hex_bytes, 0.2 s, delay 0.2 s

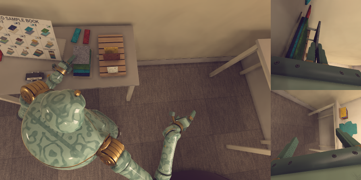R 406 897 90, 65 53 54, 51 -84 20, 110. L -356 1036 526, 53 1 85, 1 -100 0, 6. Base. Camera 1102, 10 96 26, 100 -10 0

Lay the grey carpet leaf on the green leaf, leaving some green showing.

8008008008008008000008027DB7FF88A7FE80FFFF800800800
